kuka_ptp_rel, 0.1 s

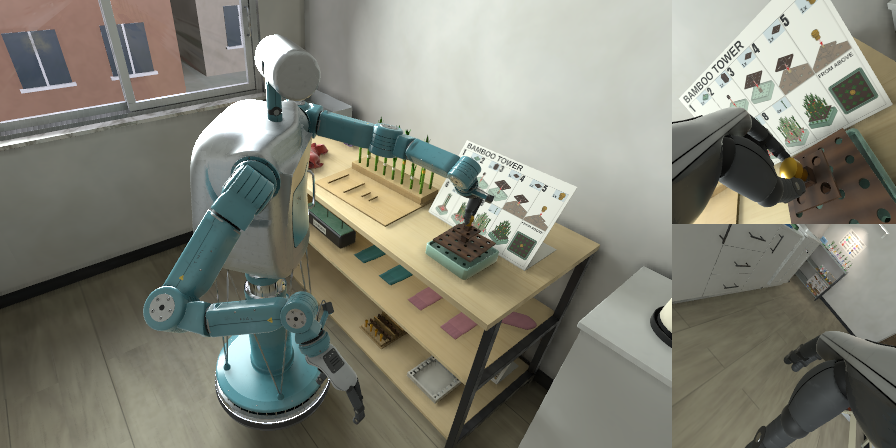R joints -30 42 35 129 29 -74 41, 324 -502 58, -1 -1 -100, 82 -58 0, 96, tips 15 -12 123, 21 106 124, 4 106 125. L joints 90 -3 -79 41 40 -100 101, 650 105 161, 0 0 -100, -49 -87 0, 12, tips 15 -28 125, 15 -67 125, 7 -43 74. Torso joints 295. Base. Camera 372 -1024 879, -10 81 -57, 99 14 2

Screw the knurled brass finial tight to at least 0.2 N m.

L: GRIP(0.0)
L: SET_thumb({thumb_x 0.0, thumb_y -4.0, thumb_z -2.2})
L: SET_index({index_x 0.2, index_y 3.3, index_z -1.3})
